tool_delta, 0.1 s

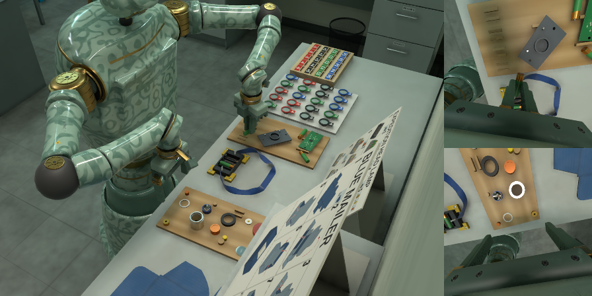R -151 919 850, -1 100 0, -48 0 -87, 110. L 77 962 1133, 0 100 0, 65 0 -76, 13. Base. Camera 1049, -1 68 73, 100 2 0

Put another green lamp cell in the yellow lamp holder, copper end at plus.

R500500500 L463506502500499551493 B500500500
